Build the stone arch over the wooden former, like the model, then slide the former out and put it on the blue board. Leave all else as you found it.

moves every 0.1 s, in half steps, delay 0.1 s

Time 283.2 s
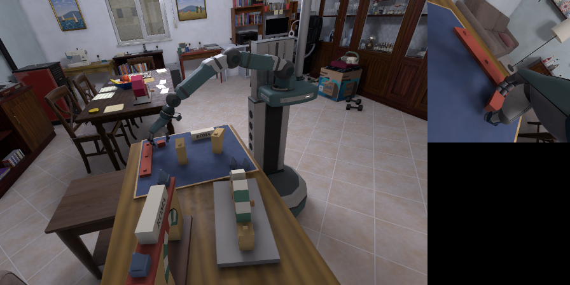C532 R415638483498600504409500458050t515514625i521579626m504579625e516550526

Rt500504500i500494500m500495500
Rt500504500i500494500m500495500
Rt500504500i500494500m500495500
Rt500505500i500494500m500495500
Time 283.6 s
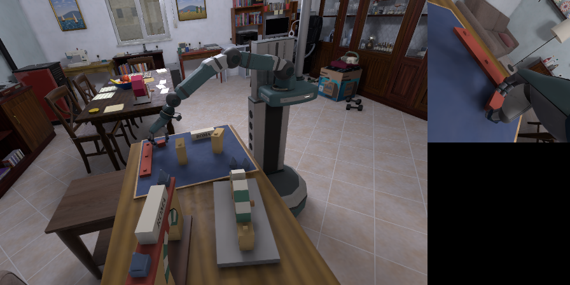C532 R415638483498600504409500458040t515518625i521572626m504574625e516550526

Rt500500499i500499500m500495500
Rt500504499i500496499m500499499
Rt501510498i499493498m500498499
Rt501516497i499490497m501497498
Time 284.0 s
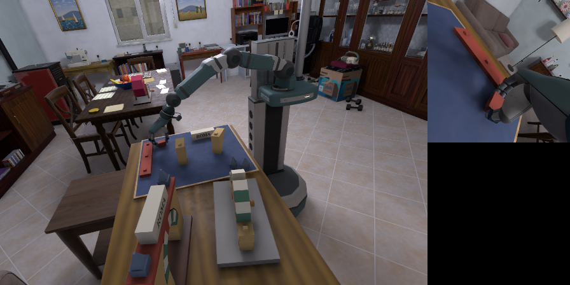C532 R415638483498600504409500458037t515518624i521569626m504570625e516550526

R500492500t501517497m501496499
R500478500i500490498
R503460503m500496499
R505444506
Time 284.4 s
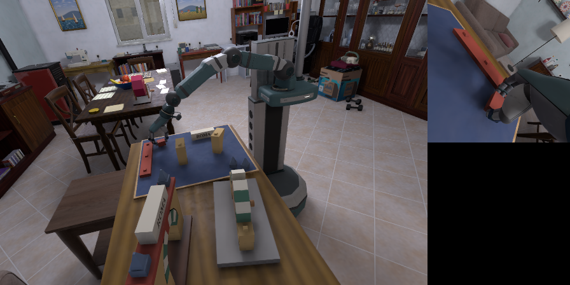C532 R415635483498600504409500458035t515520624i521569626m504570625e517547526

R509432520500502500500
R517426538500506500500
R528428556500508500500
R535432567500508500500
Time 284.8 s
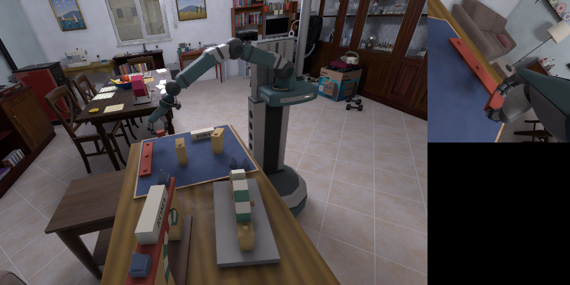C532 R418621489498600504408500461035t515520624i521569626m504570625e523533531

R539438575500510500500
R542440578500510500500
R546442578501510497500
R547442575501510497500
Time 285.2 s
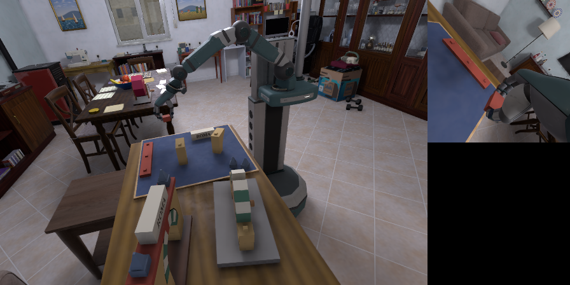C532 R426609503497600504406499467035t515520624i521569626m504570625e531521537

R547442575502510499500
R551440573502510499500
R555440572501510497500
R556440569501510497500
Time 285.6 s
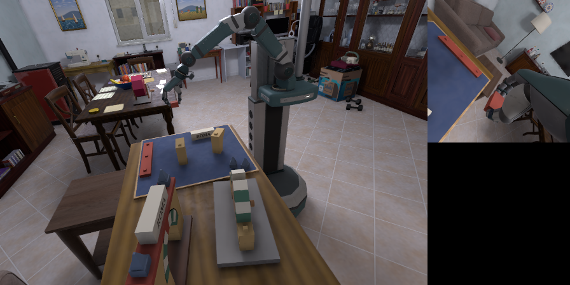C532 R437596519498600504403499474035t515520624i521569626m504570625e544508545

R554442565500510500500
R552444560500510500500
R549448555501508497500
R544454548501508497500
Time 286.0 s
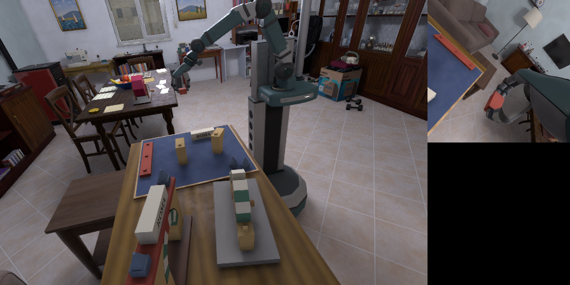C532 R449584532498600504402499481035t515520624i521569626m504570625e559499550

R540460539500508500500
R535466534500506500500t502515497i499489497
R530472528502504499500
R522476523501504497500
